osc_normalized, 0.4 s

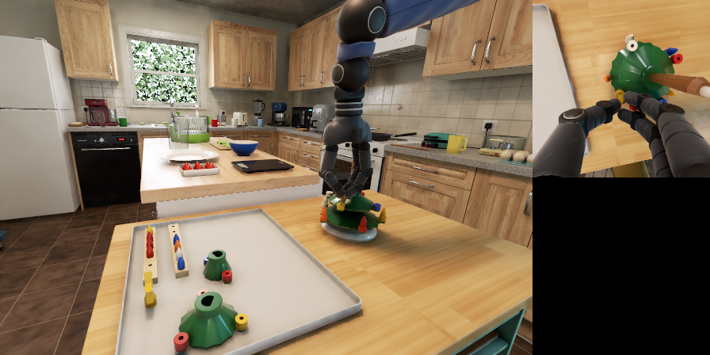R 654 -281 137, -1 -10 -100, -51 -86 9, 0, tips 0 -11 177, 15 13 178, -15 5 175. Base. Camera 370 261 318, 69 -67 -26, -69 -72 3

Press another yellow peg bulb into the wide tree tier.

[0.007, -0.009, -0.016, 0.092, 0.026, 0.000, 1.00, 0.000, 0.000, 0.000, 0.000, 0.000, 0.000, 0.000, 0.000, 0.000, 0.000, 0.000, 0.000]
